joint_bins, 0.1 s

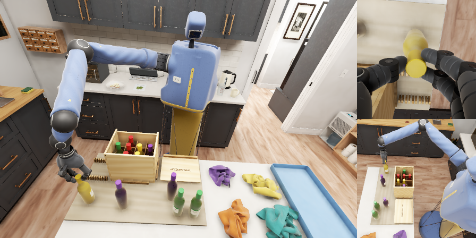R joints 109 26 -129 74 -64 24 -152, 944 -273 243, 0 0 -100, 34 -94 0, 17, tips 0 -24 176, 15 15 178, -15 15 177. Torso joints 856. Base. Camera 1250 305 1016, -77 -22 -59, -34 94 9

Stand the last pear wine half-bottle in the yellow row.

133 128 128 129 125 132 127 3 128 129 128 128 128 128 128 127 128 128 128 128 128
